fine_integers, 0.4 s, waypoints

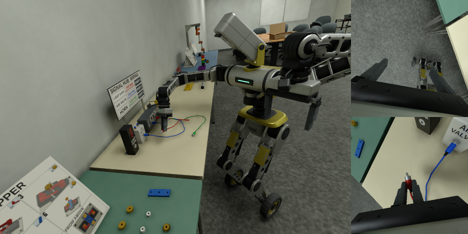R 561 -171 102, 31 25 -92, 8 -97 -23, 14. L 374 370 306, 0 0 -100, 0 -100 0, 110. Base. Camera 871 602 599, -40 -79 -46, -84 52 -14
56070,-17082,10156,-28549,-600,-4716,1394,37395,36972,30593,-31409,-25,-12,11000,0,0,0

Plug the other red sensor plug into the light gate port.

65970,-14968,8551,-27695,8708,-6092,6,37394,36972,30613,-31415,-22,-9,11000,4,-7,-1
